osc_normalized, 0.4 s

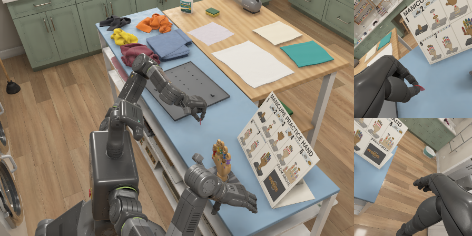R 412 -401 321, 0 0 -100, 100 0 0, 96, tips 15 -12 123, 21 106 124, 4 106 125, -13 107 122, -28 104 102. L 462 130 215, 12 2 -99, -96 -24 -12, 0, tips 15 -40 124, 17 -53 126, 7 -45 63, -10 -42 56, -22 -42 51. Base. Camera 146 -986 1296, 14 72 -68, 97 -24 -5

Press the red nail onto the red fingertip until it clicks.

[-0.003, -0.001, 0.001, 0.000, 0.000, 0.000, -1.00, 0.000, 0.000, 0.000, 0.000, 0.000, 0.000, 0.000, 0.000, 0.000, 0.000, 0.000, 0.000, 0.000, 0.000, 0.000, 0.041, -0.573, 0.154, 0.005, -0.015, -0.023, 1.00, 0.000, 0.000, 0.000, 0.000, 0.000, 0.000, 0.000, 0.000, 0.000, 0.000, 0.000, 0.000, 0.000, 0.000, 0.000, 0.000, 0.000, 0.000]
